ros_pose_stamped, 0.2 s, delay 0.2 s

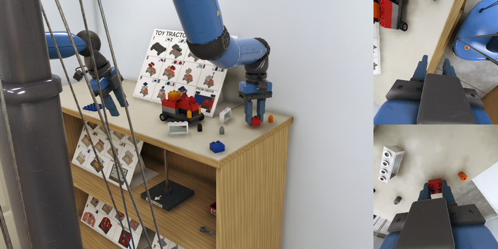R 560 -136 26, 0 0 -100, 83 -56 0, 30. L 251 170 84, 33 -9 -94, -93 -19 -31, 40. Base. Camera -445 -738 458, 69 62 -36, 66 -75 -3
right_pose: {position: {x: 0.5598, y: -0.1360, z: 0.0260}, orientation: {x: 0.883, y: 0.470, z: -0.001, w: 0.001}}
right_gripper: {position: 0.0303}
left_pose: {position: {x: 0.2510, y: 0.1703, z: 0.0844}, orientation: {x: -0.755, y: 0.632, z: -0.158, w: 0.073}}
left_gripper: {position: 0.0404}
base: {forward: 0.0000, left: 0.0000, turn_left: 0.000}

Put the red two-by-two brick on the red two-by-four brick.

right_pose: {position: {x: 0.5483, y: -0.1135, z: 0.1014}, orientation: {x: 0.863, y: 0.505, z: 0.000, w: 0.002}}
right_gripper: {position: 0.0000}
left_pose: {position: {x: 0.2508, y: 0.1703, z: 0.0845}, orientation: {x: -0.755, y: 0.632, z: -0.158, w: 0.074}}
base: {forward: 0.0001, left: -0.0002, turn_left: 0.000}
